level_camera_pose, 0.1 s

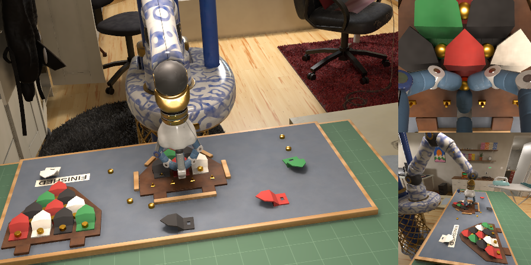R -96 679 1037, -1 99 10, 92 5 -39, 9, tips 0 -12 131, 11 6 132, -11 6 131. Base. Camera 707, -4 49 87, 100 8 0
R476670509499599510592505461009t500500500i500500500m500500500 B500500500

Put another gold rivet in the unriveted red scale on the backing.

R476671509499599510592505461000t500511492i485491487m514492488
